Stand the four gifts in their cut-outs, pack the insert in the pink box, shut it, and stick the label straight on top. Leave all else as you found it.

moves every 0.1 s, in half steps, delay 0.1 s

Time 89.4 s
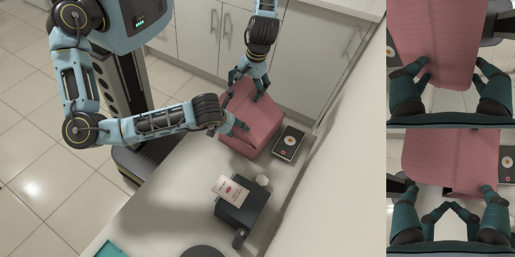C554 R523662371530584545584500445112t519434631i519564632m481505631r481492633e431630344 L541653402493600506424491564086t518551631i519449631m481450631r481551631e552596475

L503480499523498528500m500498500
L507476494523500528500
L510474491522500528500
L509474493517500522500
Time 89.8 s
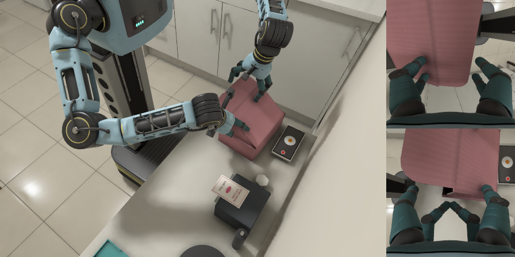C554 R523662370530584545584500445112t519434631i519564632m481505631r481492633e431630344 L542649402479596518426472561089t518552631i519447631m481447631r481552631e549596468

L507478494511500515500
L505486498508500507500
L503492499503500503500
hold
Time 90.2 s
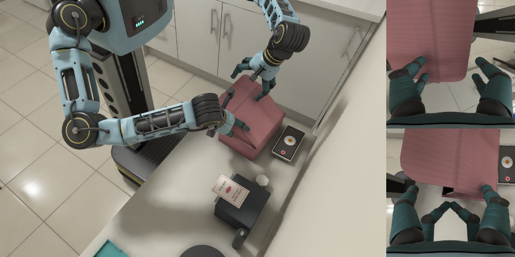C554 R523662370530584545584500445112t519434631i519564632m481505631r481492633e431630344 L543646401470592525429461559089t518552631i519447631m481447631r481552631e546595463

hold
hold
L503498499t500494500i500506500m500505500r500494500
L508498495t500488500i500512500m500512500r500488500
L511500494t500488500i500512500r500488500
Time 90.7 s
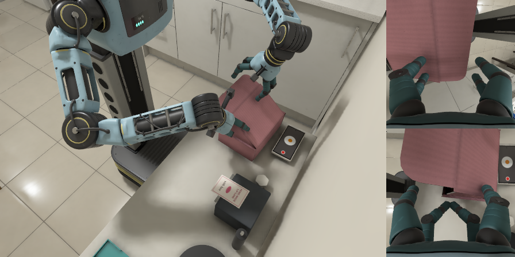C554 R523662371530584545584500445112t519434631i519565632m481505631r481492633e431630344 L543646400470592525429461559083t518549631i519450631m481449631r481550631e546595462

L509502493t500488500i500511500m500511500r500488500
L506508496t500489500i500511500m500511500r500488500
L503512499497500497500t500495500i500505500m500510500r500495500
L499518502494500493500t500496500i500505500m500505500r500495500
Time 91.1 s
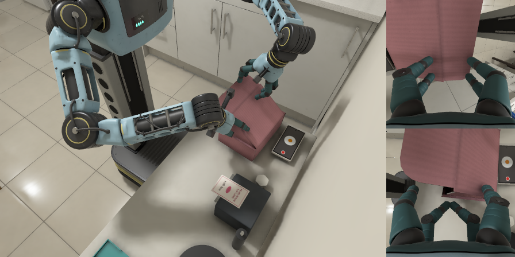C554 R523662370530584545584500445112t519434631i519565632m481505631r481492633e431630344 L545647399470592525429461559053t518533631i519464631m481465631r481534631e545595460

L496520505492500488500t500499500i500502500m500501500r500498500
L495522509486500482500t500495499i500507499m500505499r500492499
L492522510482500476500t500499500i500503500m500502500r500498500
L493520508475500471500t500497499i500505499m500506499r500495499
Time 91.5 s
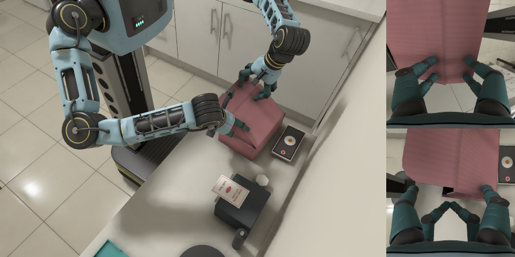C554 R523662370530584546584500445112t519434631i519565632m481505631r481492633e431630344 L545650399477595520427470561046t518530631i519468631m481468631r481530631e548596466

L493516506472500468500t500501500i500499500m500500501r500502500
L496514505471500465500i500499500m500499500
L499512504471500465500
L499508502478500474500
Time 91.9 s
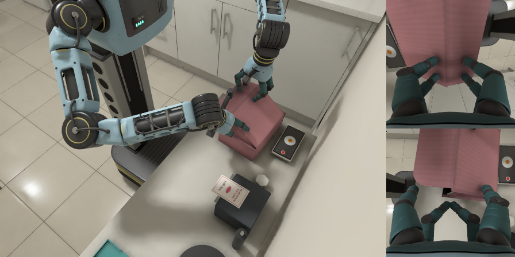C554 R523662371530584546584500445112t519434631i519564632m481505631r481492633e431630344 L544653399496600504423494564046t518531630i519469631m481469631r481531631e551596475

Lt500501501
hold
hold
hold
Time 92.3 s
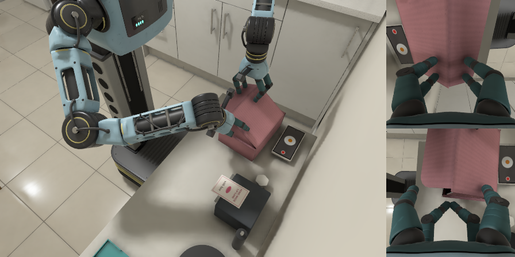C554 R523662371530584545584500445112t519434631i519564632m481505631r481492633e431630344 L545654399504600497423505564047t518532631i519469631m481468631r481532631e552596477

hold
R488490491 L499502502496500494500t500488500i500511500m500512500r500488500
R479482477 L500504500490500487500t500496499i500505499m500505499r500495499
R466464461 L503506499485500479500t500493498i500510498m500510498r500490498
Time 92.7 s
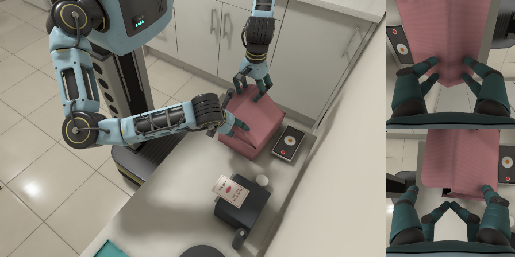C554 R522661370530584546584500445112t519434631i519564632m481505631r481492633e430630343 L545654399505600496423507564038t518527632i519473631m481473631r481527631e552596478

R460450453 L503506497480500475500t500493498i500510498m500510498r500490498e505490519
R463440458 L503506497478500472500i500508499r500492499
R472440468 L505506498477500472500
R483456483 L505506498480500475500t500496499i500504499m500505499r500495499
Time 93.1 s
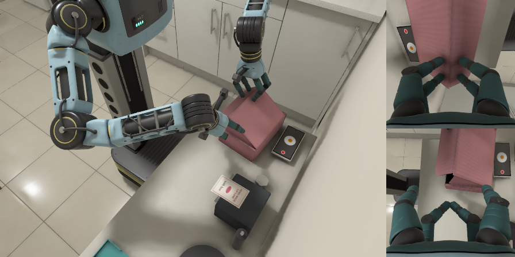C554 R516654363530584545584500445112t519434631i519564632m481505631r481492633e425626340 L546655398519597485425524562023t518521630i519482629m481482630r481519629e553595481

L504504500482500480500t500496499i500504499m500504499r500496499
L500502500488500487500t500497500
Li500503500m500503500r500497500
Lt500498500i500503500r500497500
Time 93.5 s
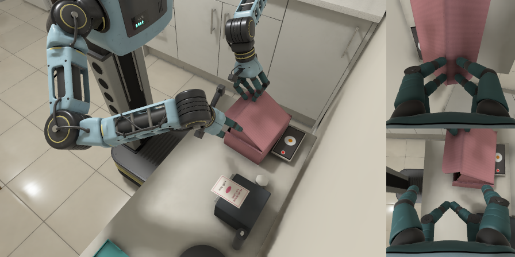C554 R515649361530584545584500445112t519434631i519564632m481505631r481492633e425625339 L547656398529592476429538559015t518517629i519486629m481485629r481515629e554595483

Lt500497500i500504500m500504500r500496500
Li500502500m500502500r500497500
Lt500499500i500500501r500499500
Lt500501501i500497501m500498501r500502501
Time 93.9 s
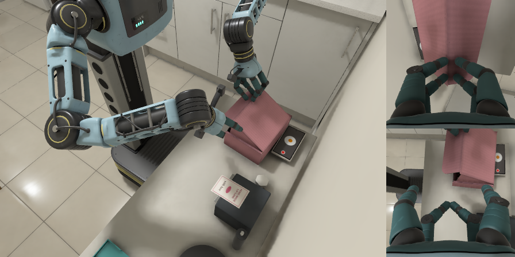C554 R515650361530584546584500445112t519434631i519564632m481505631r481492633e425625339 L547656397530592475429539559010t518515629i519488629m481488629r481512629e554595483

L502498501503500503500t500504501i500495501m500495501r500505501
L503496497510500513500t500514502i500485502m500484502r500515502
L502494494519500522500t500525502i500474502m500473502r500526502
L503490493523500530500t500525501i500473501m500473501r500527501
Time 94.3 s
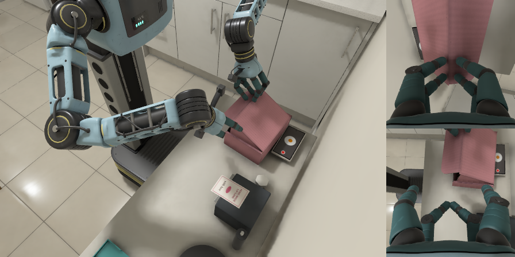C554 R515650361530584545584500445112t519434631i519564632m481505631r481492633e425625339 L547656397527594478428534560028t518523631i519479631m481479631r481521631e553594481

L501488492526500533500t500520499
L502488490526500533500
L502488490526500532500t500503499
L502488490526500532500t500498500
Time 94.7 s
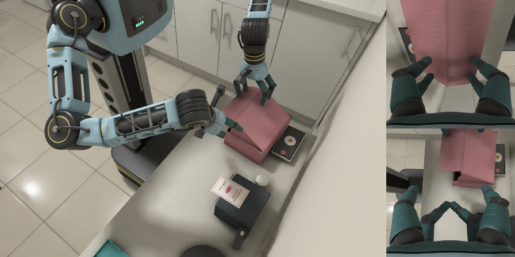C554 R515650361530584545584500445112t519434631i519564632m481505631r481492633e425625339 L547654396509599493423511563074t518547631i519457631m481457631r481543631e552594474

L501488492525500531500
L503488493522500528500
L503490493517500524500
L503490493514500518500
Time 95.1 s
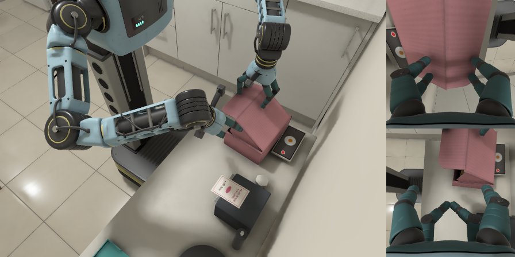C554 R515650361530584545584500445112t519434631i519564632m481505631r481492633e425625339 L547653394492599507423489563073t518545631i519456631m481456631r481544631e548595466

L503492493513500516500
L503492493513500516500
L501492492511500515500
L500494494510500513500
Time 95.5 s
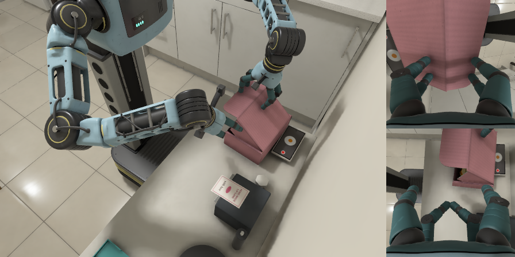C554 R515650361530584545584500445112t519434631i519564632m481505631r481492633e425625339 L548651393482597516425476562073t518545631i519456631m481456631r481544631e544595459

L498494495507500509500
L494496498506500507500
L493496502
hold
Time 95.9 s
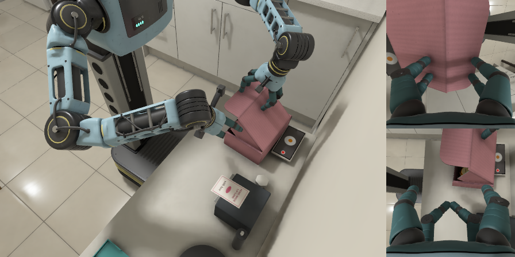C554 R515650361530584546584500445112t519434631i519564632m481505631r481492633e425625339 L547650392476595520427469561073t518545631i519456631m481456631r481544631e541595455

hold
L499498504
hold
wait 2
L499502504494500493500r500499500
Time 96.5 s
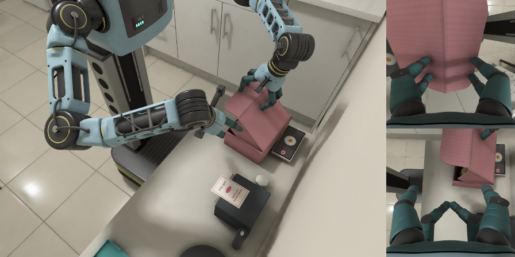C554 R515650361530584546584500445112t519434631i519564632m481505631r481492633e425625339 L547650392476595520427468560073t518545631i519455631m481455631r481544631e541595455

L497506503488500487500t500496500i500506500m500506500r500494500
L498510506483500478500t500492500i500512500m500512500r500488500
L498512506478500472500t500489500i500515499m500515499r500485499
L495514507475500469500i500512499m500512499
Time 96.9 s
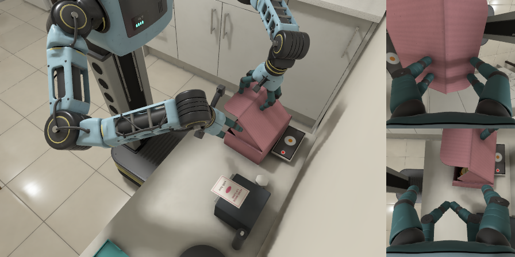C554 R515650361530584546584500445112t519434631i519564632m481505631r481492633e425625339 L547651392484598514425478562061t518539631i519462631m481462631r481538631e545595461

L493514506472502468500t500498500i500504500m500504500r500496500
L493514506472500468500t500502500i500497500m500497500r500502500
L495512507475500471500t500504500i500494500m500494500r500505500
L496508505482500480500i500494500m500494500r500505500
